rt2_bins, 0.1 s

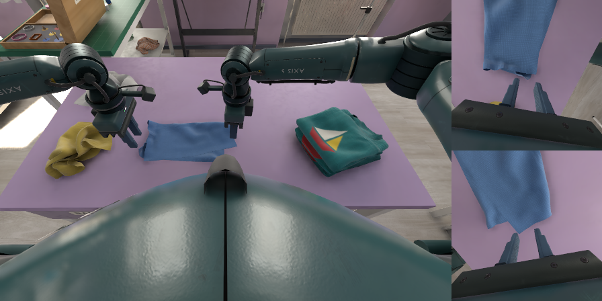R 456 -25 874, 1 1 -100, 100 -9 1, 32. L 401 249 906, 0 -1 -100, -100 0 0, 31. Base. Head 0 57. Camera 99 0 1312, 54 0 -84, 0 -100 0

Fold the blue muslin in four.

0 128 129 125 128 128 140 180 128 126 122 128 128 128 183 128 128 128 128 128
